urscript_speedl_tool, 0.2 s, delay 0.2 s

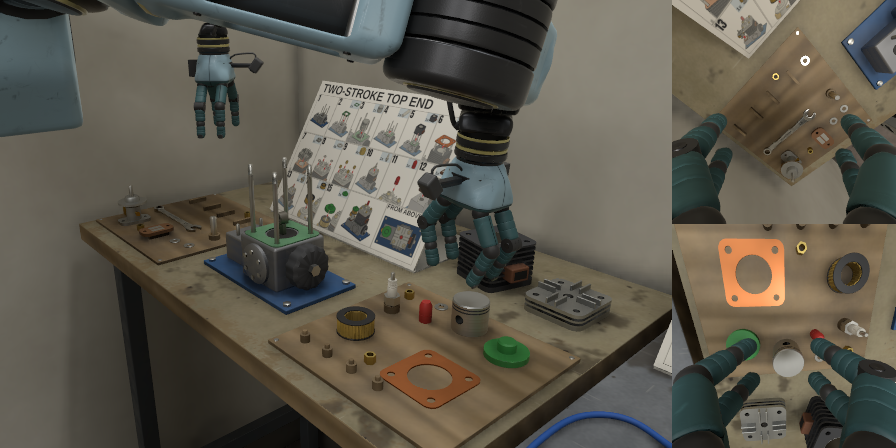R 157 300 684, -7 100 4, -62 -7 78, 48, tips 19 -32 131, 19 32 131, -19 32 131, -19 -32 131. L -226 217 1157, 0 100 0, -7 0 -100, 103, tips 19 60 131, 19 -60 131, -19 -60 131, -19 60 131. Base. Camera 412, 0 34 94, 100 0 0

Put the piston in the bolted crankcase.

speedl(in_tool([-0.005, -0.001, -0.004, 0.03, -0.01, -0.01]), a=5) # right
rq_move(145) # right
set_thumb([0.000, 0.000, 0.000]) # right
set_index([0.000, 0.000, 0.000]) # right
set_middle([0.000, 0.000, 0.000]) # right
set_ring([0.000, 0.000, 0.000]) # right
speedl(in_tool([0.000, 0.000, 0.000, 0.00, 0.00, 0.00]), a=5) # left
rq_move(20) # left
set_thumb([0.000, 0.000, 0.000]) # left
set_index([0.000, 0.000, 0.000]) # left
set_middle([0.000, 0.000, 0.000]) # left
set_ring([0.000, 0.000, 0.000]) # left
set_base([0.000, 0.000, 0.00])
